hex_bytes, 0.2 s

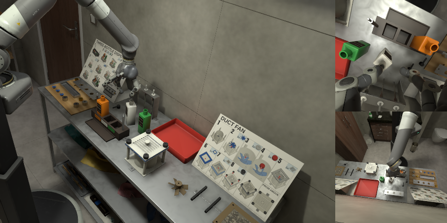R -129 767 1236, -2 100 0, -90 -1 44, 40, tips 0 -33 175, 30 124 157, 0 30 178, -30 125 157. Base. Camera 978, 7 57 82, 99 -13 0

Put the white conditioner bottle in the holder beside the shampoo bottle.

78A71884E8138038D0BCF800800800800800800800800800800800800800800800
